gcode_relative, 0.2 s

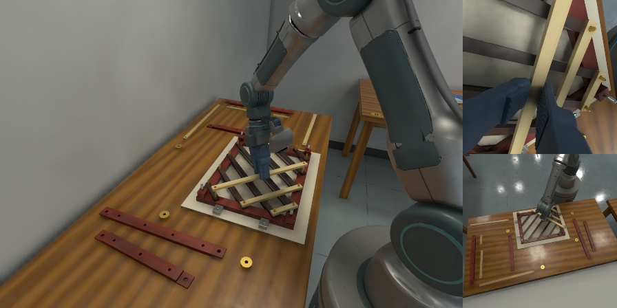R 241 -394 80, -12 32 -94, -36 87 34, 14. Base. Camera 366 227 576, -3 -83 -56, -100 3 2

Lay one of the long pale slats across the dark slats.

G91 G1 X-0.6 Y-0.4 Z-2.4 A-0.2 B0.5 C0.0 S8.5
